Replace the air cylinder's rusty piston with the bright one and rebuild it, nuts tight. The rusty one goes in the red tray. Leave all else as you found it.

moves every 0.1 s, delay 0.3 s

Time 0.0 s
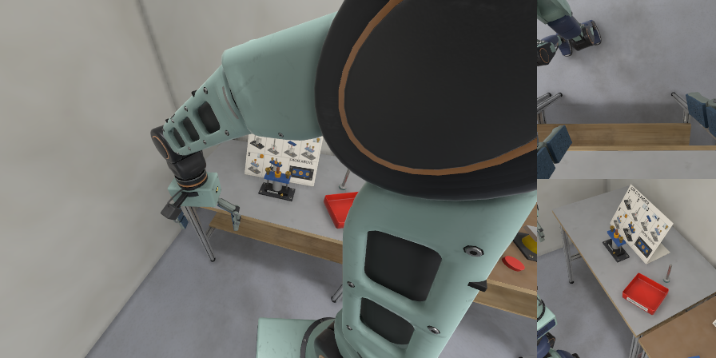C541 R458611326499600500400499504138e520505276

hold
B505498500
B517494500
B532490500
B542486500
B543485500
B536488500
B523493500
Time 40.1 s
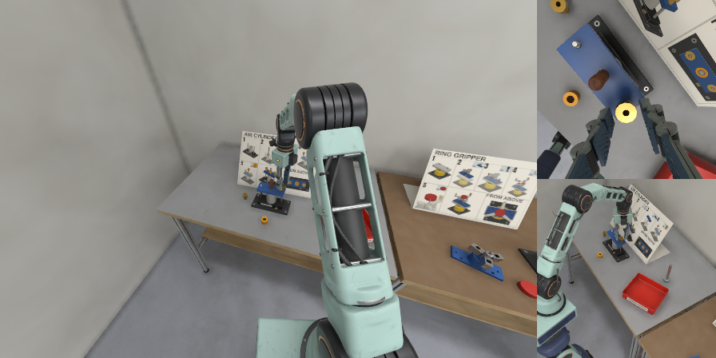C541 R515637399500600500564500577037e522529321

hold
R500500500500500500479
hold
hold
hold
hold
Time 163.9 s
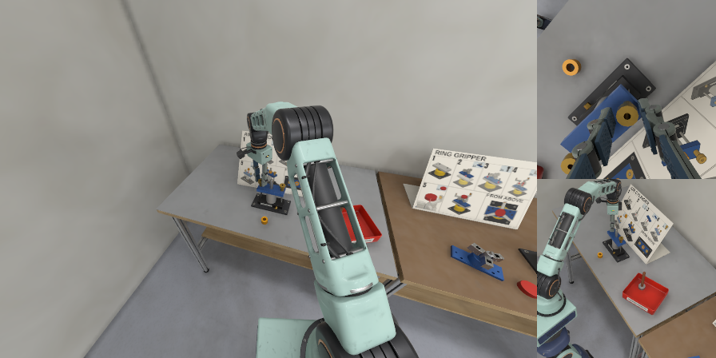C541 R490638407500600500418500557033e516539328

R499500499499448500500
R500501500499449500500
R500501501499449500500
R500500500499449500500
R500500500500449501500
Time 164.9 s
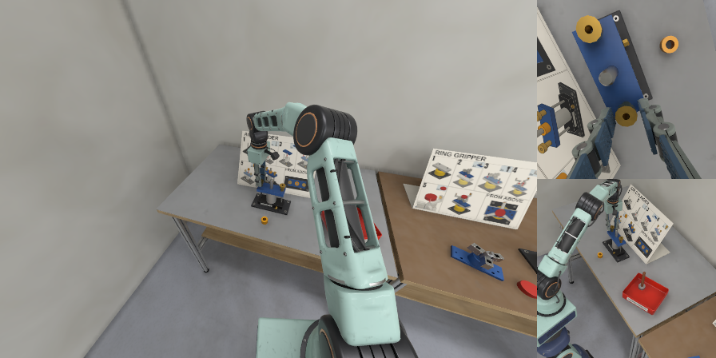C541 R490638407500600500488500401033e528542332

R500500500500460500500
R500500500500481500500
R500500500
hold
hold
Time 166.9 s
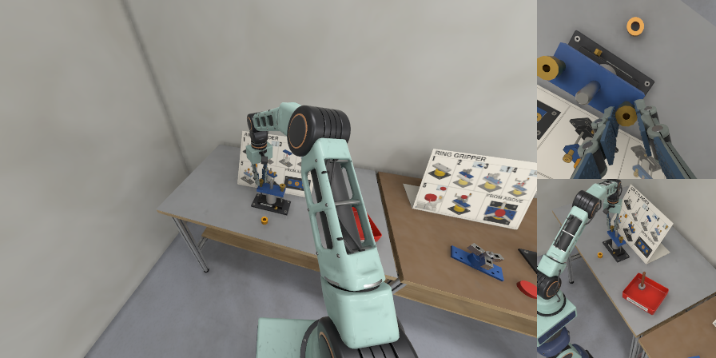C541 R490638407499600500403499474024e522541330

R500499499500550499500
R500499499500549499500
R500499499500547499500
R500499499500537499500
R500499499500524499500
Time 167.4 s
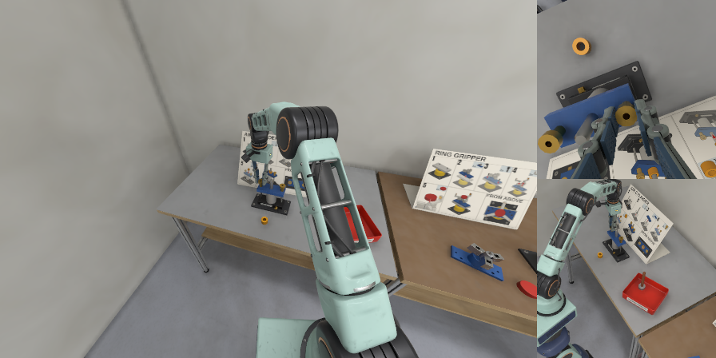C541 R490638407499600500417499556024e516540328

R500499499500519499500
R500499499500518499500
R500499499500518500500
R500499499500518500500
R500499499500518500500
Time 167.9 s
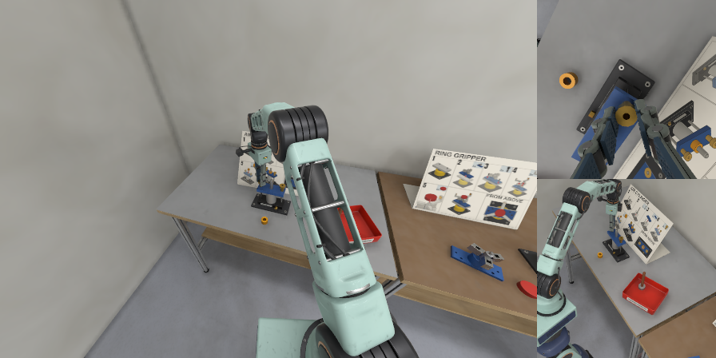C541 R490638407500600500455500589024e512540327

R500499499500519500500
R500499499500519499500
R500499499500518499500
R500499499501514500500
R500499499501509500500
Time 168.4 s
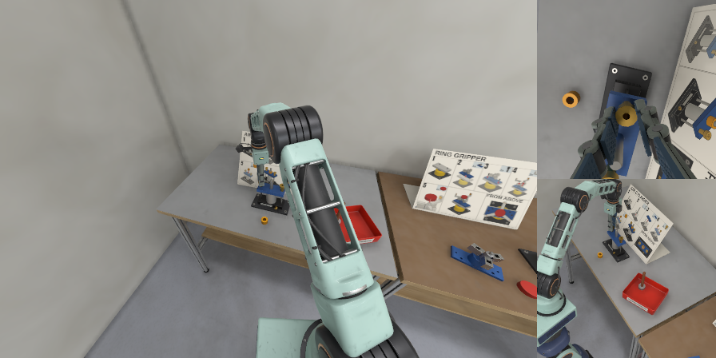C541 R490638407500600500488500599024e510540327

R500499499500508500500
R500499499500499500500
hold
hold
hold
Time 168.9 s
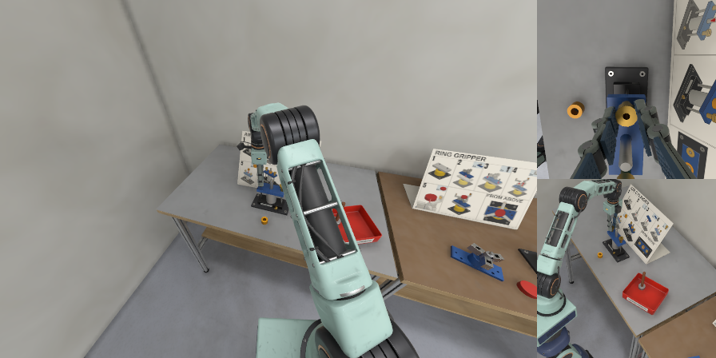C541 R490639407500600500501500600024e509540326

hold
R500499499500498500514
R500499499500498500512
hold
hold
R500501501
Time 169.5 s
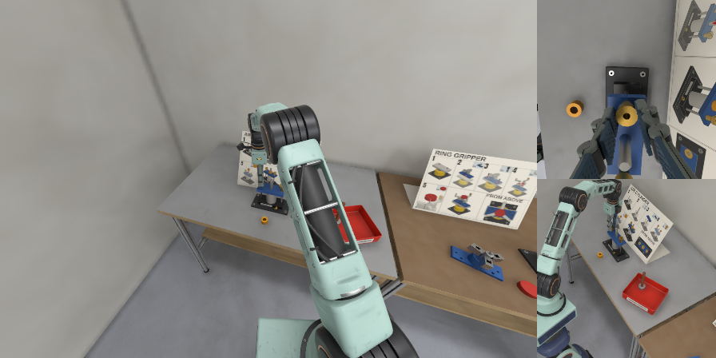C541 R490638407500600500499500600035e509539326

hold
hold
R500490500
R500480500
R500474500500497500500
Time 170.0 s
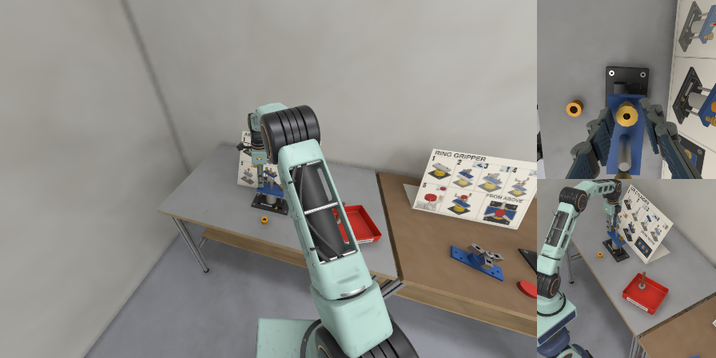C541 R490638407500600500499500600036e509540326

R502476500500493500500
R513486496499489500500
R526495492499486500500
R538500489499484500500
R543500487500484500500
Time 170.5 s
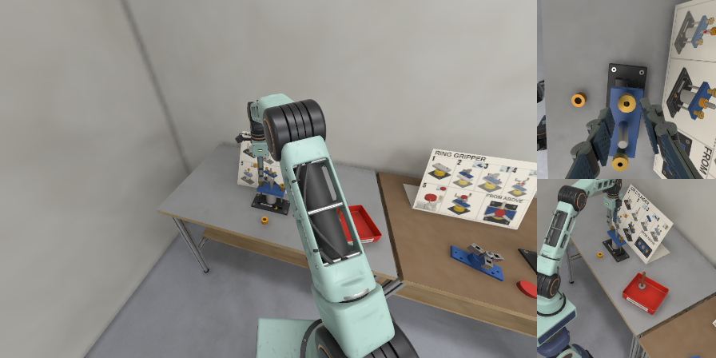C541 R493627406500600500489500599036e512535324

R540499488500484500500
R532501490499484500500
R519510494499488500500
R509519497499492500500
R503520499500495499500
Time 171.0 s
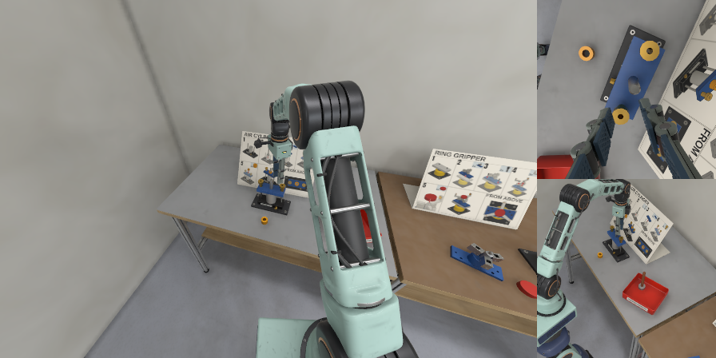C541 R513628400500600500459500591036e522527319

R501518500
R499513499500500500500
R500509499
R500505500
hold
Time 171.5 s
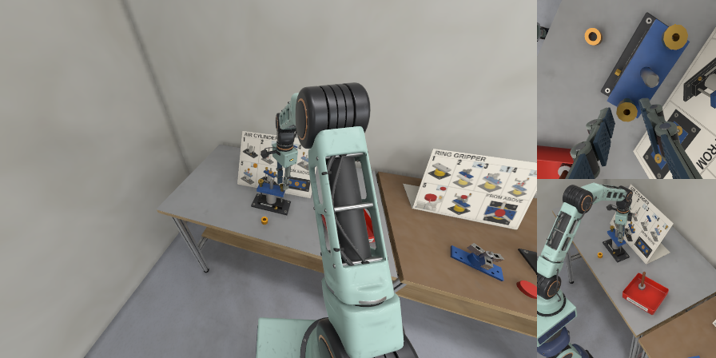C541 R515637399500600500452500588036e523529321

hold
hold
R500500500500500500477
hold
hold
hold
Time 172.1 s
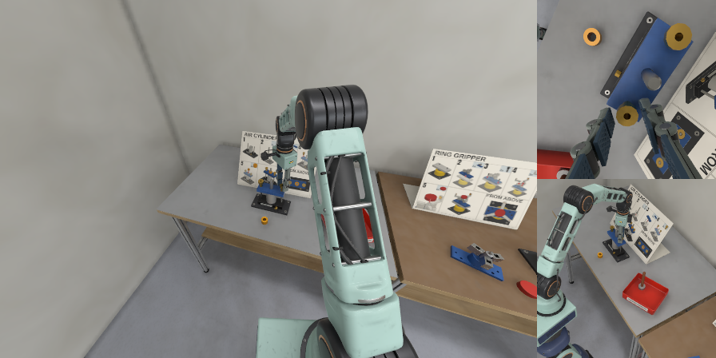C541 R515638399500600500452500588036e523530322

hold
hold
R501499499500501500500
R501499499500508500500
R501499499500516500500
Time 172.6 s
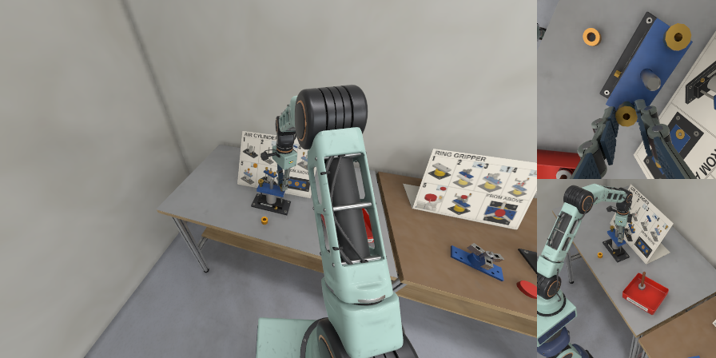C541 R515638399500600500452500588024e523530322

R501499499500519500500
R501499499500518500500
R501499499500514500500
R501499499500510499500
R501499499500509499500
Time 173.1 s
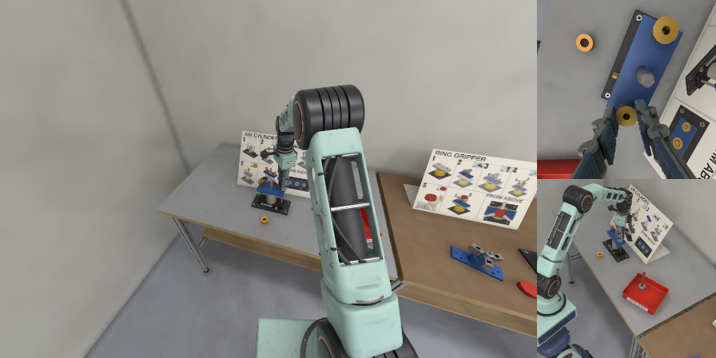C541 R515638399500600500471500596024e522530321

R501499499500508500500
R501499499500508500500
R501499499500508500500
R500500500500499500500
hold
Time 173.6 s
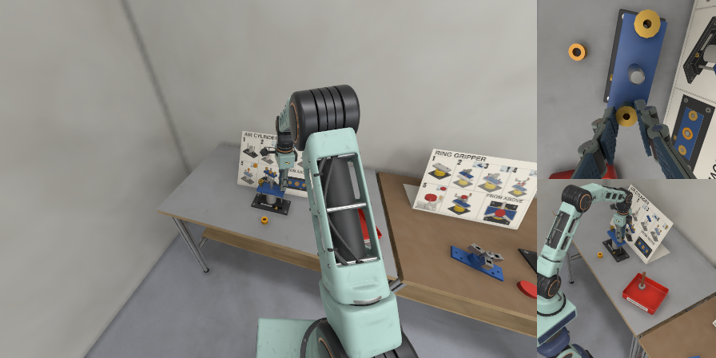C541 R515638399500600500487500599024e520530321

hold
hold
hold
R500500500500499500514
R500500500500499500512
hold
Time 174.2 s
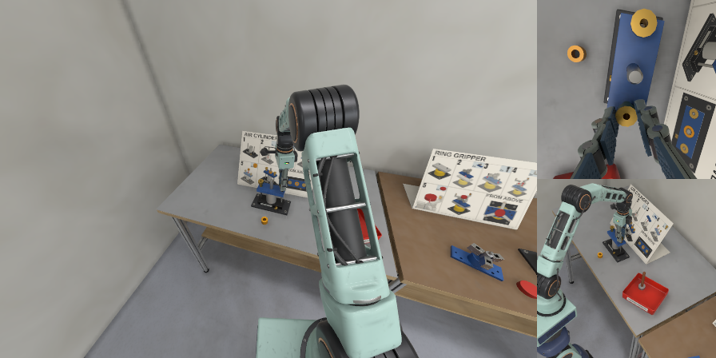C541 R515638399500600500487500599024e520530321

hold
hold
hold
R500490500500500500510
R500480500
R500474499500502500500
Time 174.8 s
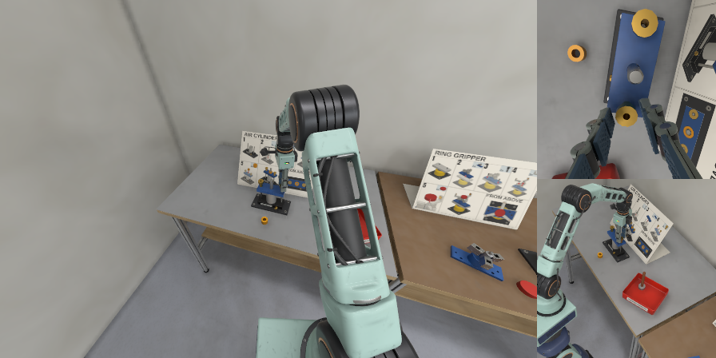C541 R515638399500600500486500599036e520530321

R499476498500505500500
R491485491500509500500
R482496481500511500500
R474501473500511499500
R471504468500511499500
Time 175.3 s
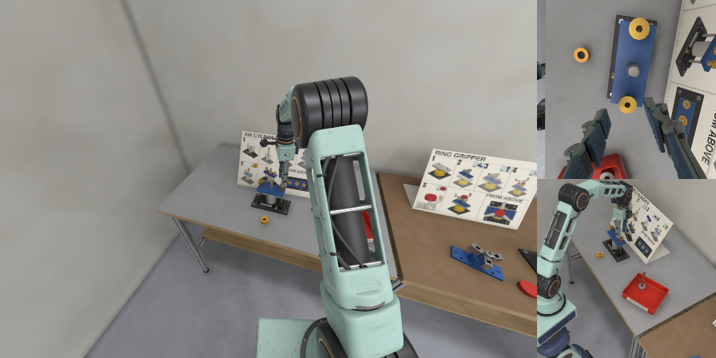C541 R513627397499600500493500600046e520526316

R470513467500512500500
R473524470500512500500
R480536478499511500500
R487544486499510500500
R493547492500509500500
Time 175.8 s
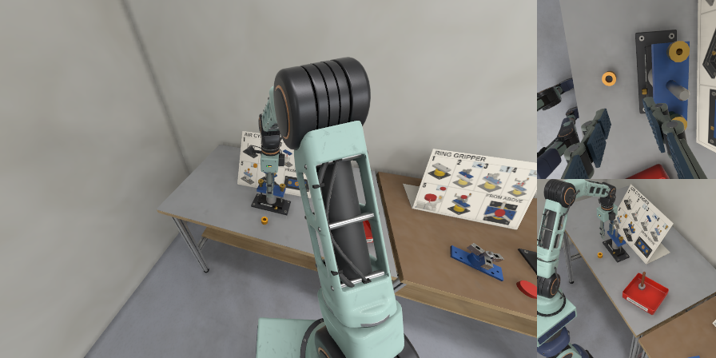C541 R499633381500600501516499599046e513520307

R496547495500506501500
R498542498500503501500
R500533500
R500523500
R500513500
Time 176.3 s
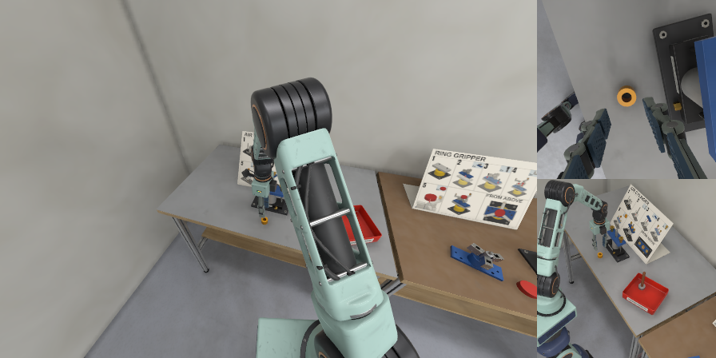C541 R494658377500600499530501595046e506528315

hold
R500501499
hold
R500500500
R500501500
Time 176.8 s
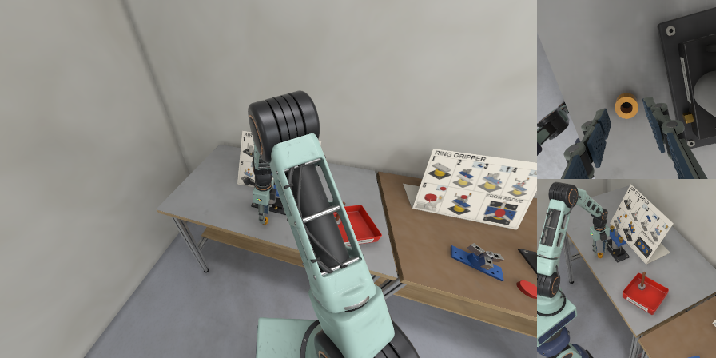C541 R494665377500600500530500595046e505532318

R500505500
R501510500
R501513501
R500513501
R500511500
R500508500
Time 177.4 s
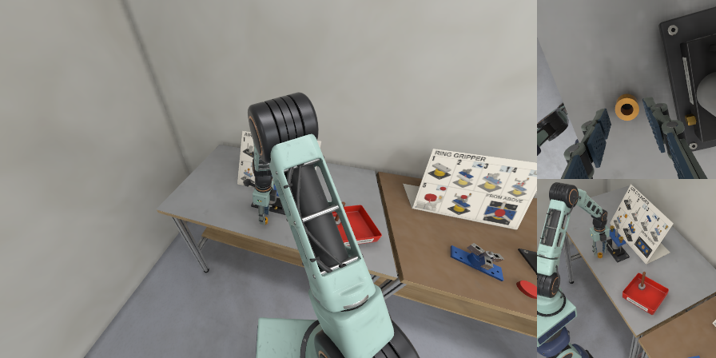C541 R495668377500600500530500595046e505534320

hold
hold
hold
R500500500500500500479
hold
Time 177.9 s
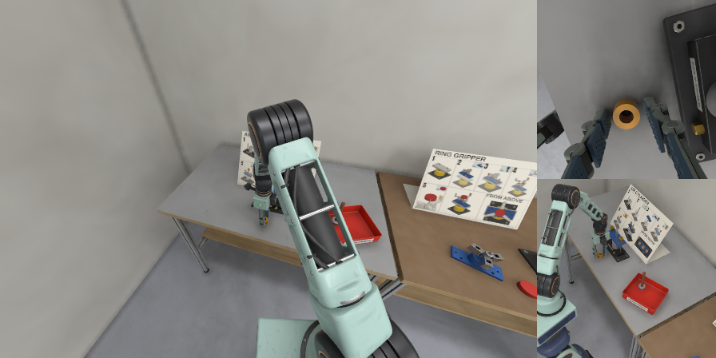C541 R495672377500600500530500595046e504536321

hold
hold
hold
hold
R500498500500500500493
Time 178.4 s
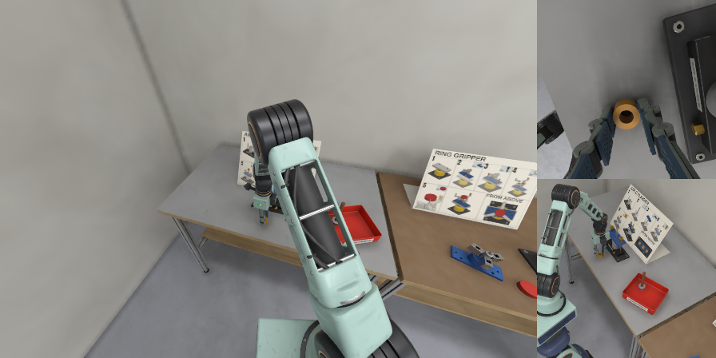C541 R495672377500600500530500595031e504536321

R500489500500500500504
R500478500
R500464500
R500454500
R500450500
R500450501
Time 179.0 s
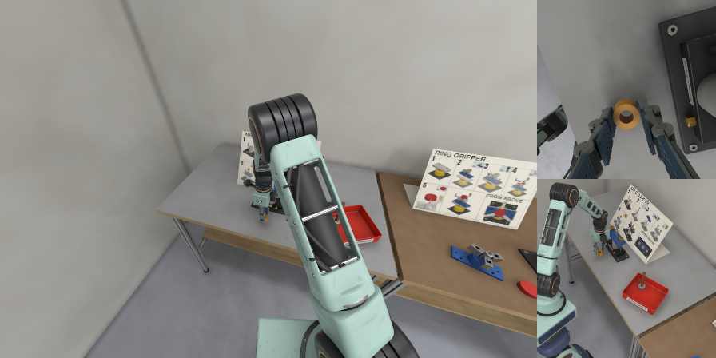C541 R495663377499600500530500595031e506530317

R501450505
R503450509500500499500
R505454517
R508460526
R512473538
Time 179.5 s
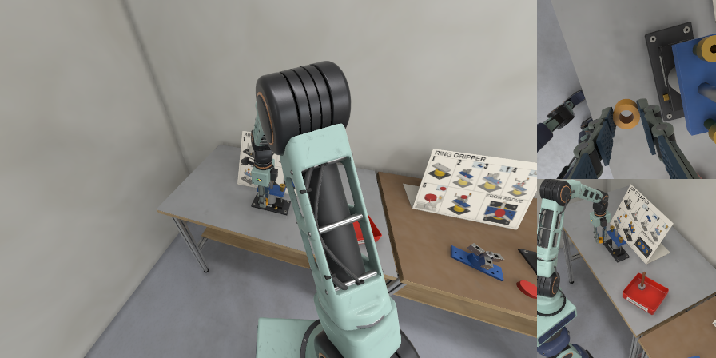C541 R495635379500600501530500596031e510520305

R514489544
R513503542
R511511534
R506513520
R501511507
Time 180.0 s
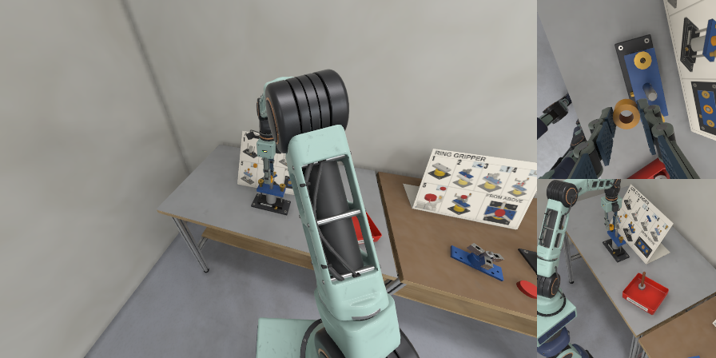C541 R501623398500600499529501596031e512527315

R500506501
R500502499500500500500
hold
hold
R500504500
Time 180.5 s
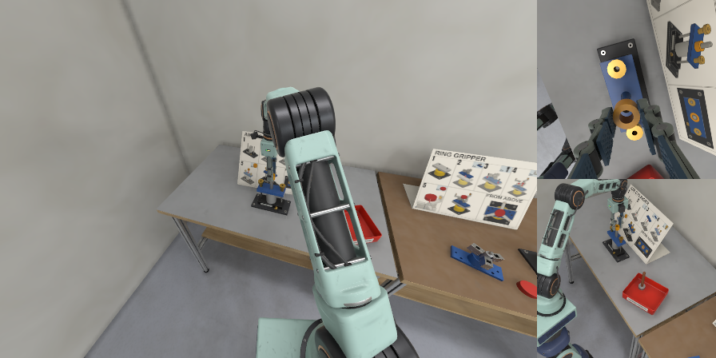C541 R503627403500600500529500596031e512531320

R500507501
R500509501
R500510500
R500515499
R500520500
R500521500
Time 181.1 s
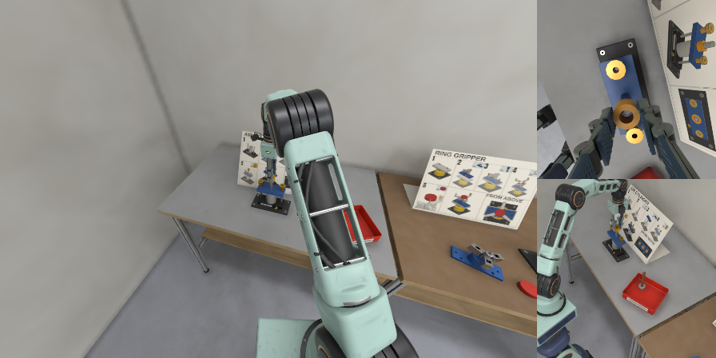C541 R503630403500600500529500596031e512533321

R500521500
R500516500
R500510500
hold
hold
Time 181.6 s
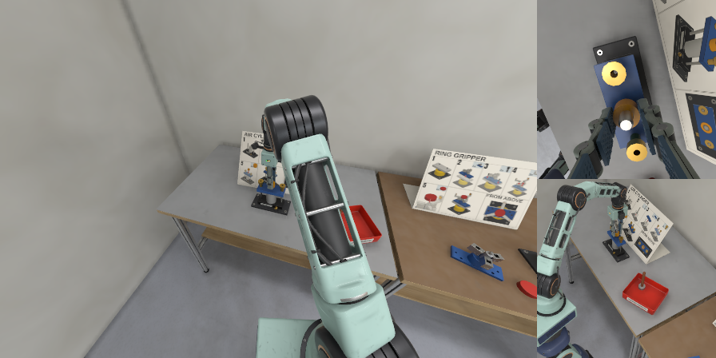C541 R503641403500600500529500596031e511536324

R499501500500500500515
hold
hold
hold
hold
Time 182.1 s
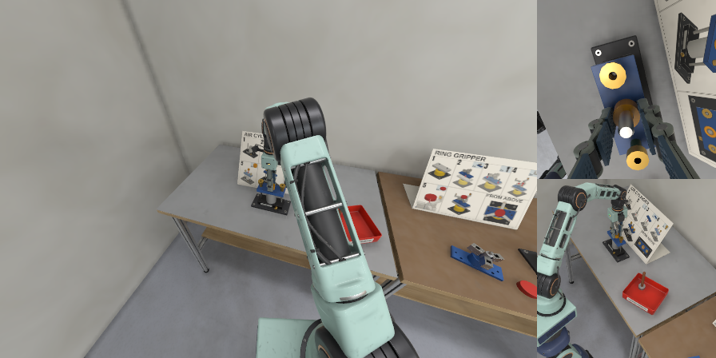C541 R503642403500600500529500596033e510536324

hold
R500490500500500500540
R500479500500500500540
R500469500500500500540
R500463501500500500540
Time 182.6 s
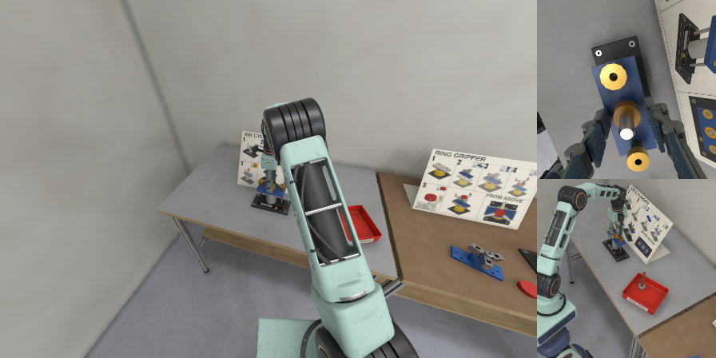C541 R503639403500600500529500596049e511536324

R501460501500500500540
R501460497500500500540
R504467481499500500540
R508474464500500500530
R510483454
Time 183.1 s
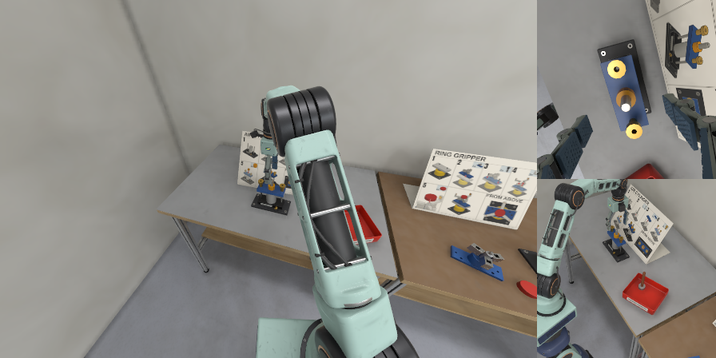C541 R503621403500600500529500596108e512529318

R510489452
R510493455
R510494458
R507495467
R504497478
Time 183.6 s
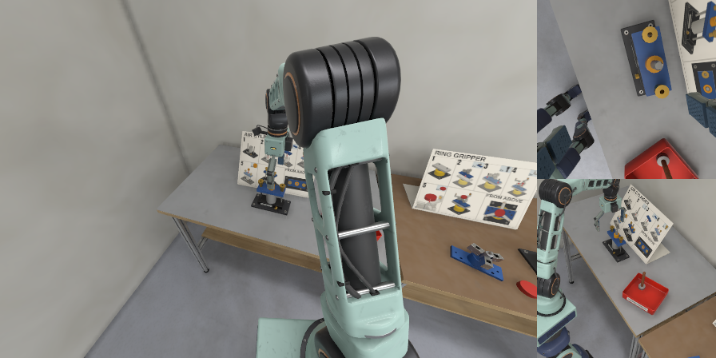C541 R508612380500600501529499596138e518513297

R502500489498500499500
hold
hold
hold
hold
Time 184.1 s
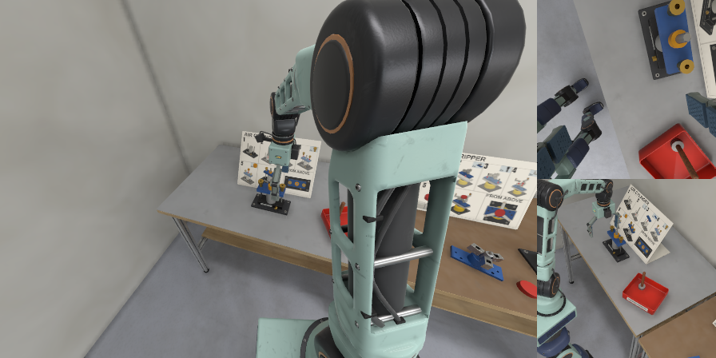C541 R510611369500600500529500596138e521509288

R500500500
hold
hold
hold
hold
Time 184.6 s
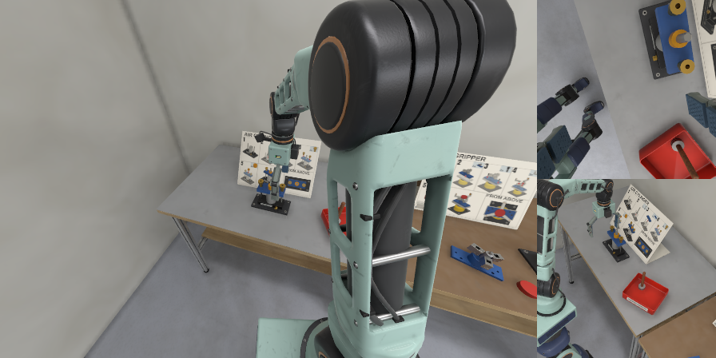C541 R510611369500600500529500596138e521509289

hold
hold
hold
hold
hold
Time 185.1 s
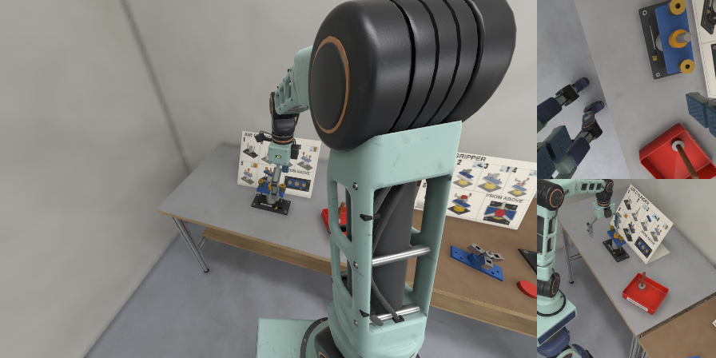C541 R510611369500600500529500596138e521509289

done
